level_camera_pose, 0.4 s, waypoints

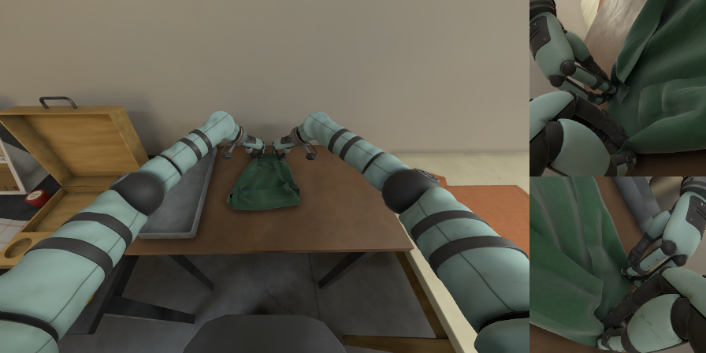R 59 465 515, 0 96 27, -98 -5 18, 0, tips 11 31 106, 18 42 105, 3 42 106. L -33 465 518, 1 96 27, -98 5 -17, 0, tips 13 -34 102, 17 -46 103, 4 -47 104. Base. Head 0 39. Camera 479, 0 75 66, 100 0 0
R515616379500596527402495518000t500500500i500500500m500500500 L492616379501596527402505483000t500500500i500500500m500500500 B500500500 E500500

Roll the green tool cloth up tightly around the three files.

R515611378500596527402495518000t503522493i498488495m501492497 L492611378501596527402505483001t500501501i500500501m500500501
